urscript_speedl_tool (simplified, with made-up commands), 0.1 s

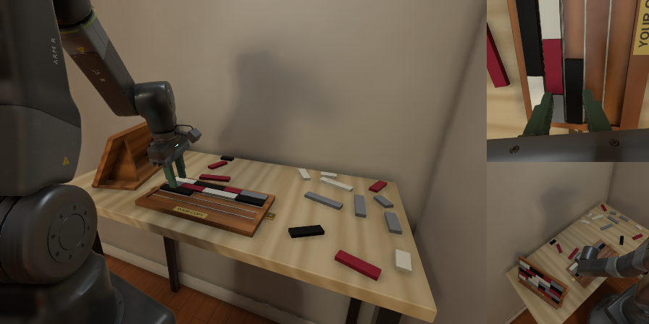R -182 291 609, 7 98 18, -33 19 -92, 35. Base. Camera 342, 0 37 93, 100 0 0

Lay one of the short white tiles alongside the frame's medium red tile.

speedl(in_tool([0.192, -0.116, -0.020, 0.01, 0.03, -0.76]), a=5)
rq_move(116)
set_base([0.000, 0.000, 0.00])
